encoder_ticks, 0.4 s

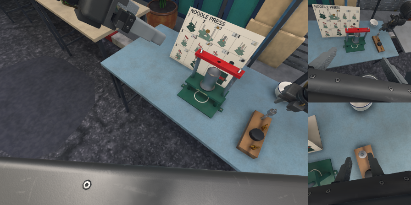R joints 114 72 -128 125 -71 -25 -1, 439 -500 177, 32 -21 -92, -63 -78 -4, 40. L joints 121 36 -70 138 -62 5 -30, 401 41 512, 38 -67 -64, -86 -50 1, 110. Torso joints 709. Base. Camera 118 4 670, 52 3 -85, 6 -100 0
3342,2867,595,3465,1244,1762,2031,40,3430,2455,1248,3615,1341,2103,1710,110,709,0,0,2048

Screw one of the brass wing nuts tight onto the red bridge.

3295,2873,594,3405,1264,1915,1972,40,3430,2454,1248,3615,1341,2103,1711,110,709,0,0,2048
